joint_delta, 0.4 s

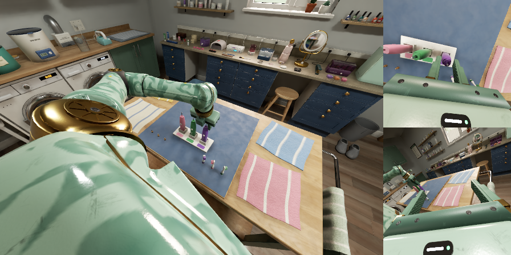R joints -35 26 40 125 -76 69 -82, 311 -328 247, 70 71 -4, 69 -69 -23, 110. L joints 55 69 -65 127 89 -101 -77, 398 321 160, 27 8 -96, 27 -96 -1, 29. Torso joints 427. Base. Camera 89 60 602, 43 50 -75, 76 -65 0

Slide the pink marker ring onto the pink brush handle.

R501500499500500499501500 L510485509444510508458500 B500500500
